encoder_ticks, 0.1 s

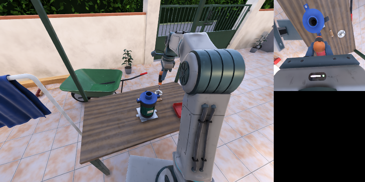R joints -13 19 -11 82 8 78 87, 570 58 381, 2 8 -100, 100 7 2, 32. Torso joints 472. Base. Head 7 42. Camera 6 160 750, 73 9 -67, 12 -99 0
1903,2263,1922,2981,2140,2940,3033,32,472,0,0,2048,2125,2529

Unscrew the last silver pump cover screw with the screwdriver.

1944,2281,1981,2954,2116,2970,2690,22,472,0,0,2048,2124,2529
